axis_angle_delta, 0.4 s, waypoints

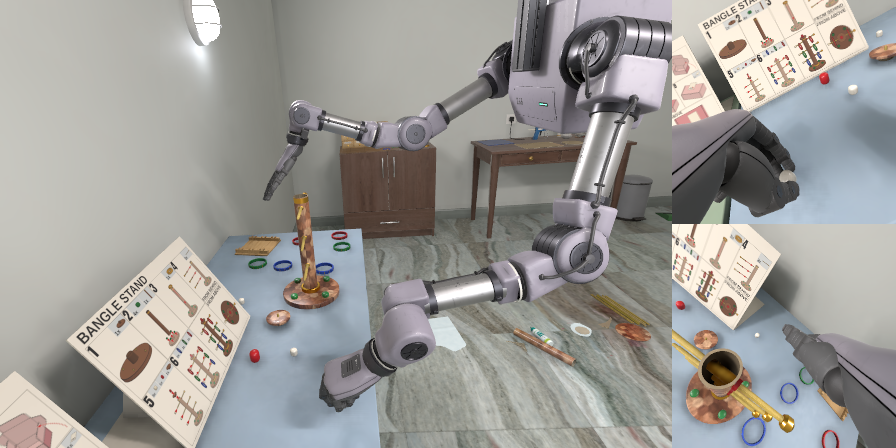R 674 -160 1079, -34 0 -94, 94 10 -34, 28, tips 55 104 74, 30 140 101, 5 154 102, -20 144 98, -44 123 85. L 547 367 801, 8 -18 -98, -100 -4 -7, 9, tips 15 -34 124, 21 -58 125, 5 -58 125, -12 -43 56, -28 -40 52. Base. Camera 498 920 1380, 6 -93 -36, -100 -4 -7

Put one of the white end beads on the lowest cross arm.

right position: 0.0 0.0 0.0; rotation: -0.50 -0.86 0.06 0.1; gripper: 2.9; thumb: 0.0 -0.1 0.0; index: 0.0 0.3 -0.4; middle: 0.0 0.0 0.0; ring: 0.0 -0.1 0.0; little: 0.0 0.1 -0.1
left position: -6.0 -6.8 1.5; rotation: -0.91 -0.40 0.14 17.5; gripper: 0.0; thumb: 0.2 -1.8 -0.7; index: -0.1 0.8 -0.3; middle: 0.0 0.9 -0.5; ring: 0.0 0.0 0.1; little: 0.0 0.0 0.0
base: 0.0 0.0 0.0
